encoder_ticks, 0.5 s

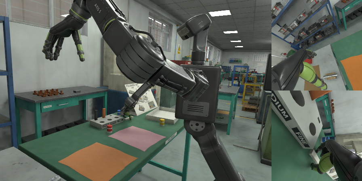R joints 88 43 -130 88 -140 73 -99, 514 -407 14, -21 -53 -82, 93 -37 0, 25, tips 15 19 124, 15 74 126, 6 43 74, -10 40 66, -22 39 60. L joints 123 66 -78 91 88 -98 25, 464 384 477, 0 0 -100, -100 0 0, 96, tips 15 12 123, 21 -106 124, 4 -106 125, -13 -107 122, -28 -104 102. Torso joints 458. Base. Camera 46 900 472, 30 -94 -16, -95 -31 5
3054,2534,570,3053,458,2880,926,25,15,19,124,15,74,126,6,43,74,-10,40,66,-22,39,60,3444,2798,1155,3080,3054,937,2328,96,15,12,123,21,-106,124,4,-106,125,-13,-107,122,-28,-104,102,458,0,0,2048

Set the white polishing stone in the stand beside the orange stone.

3046,2531,570,3044,456,2874,928,6,15,31,124,16,62,125,6,44,74,-10,41,66,-21,39,60,3444,2796,1155,3079,3053,938,2328,96,15,12,123,21,-106,124,4,-106,125,-13,-107,122,-28,-104,102,458,0,0,2048
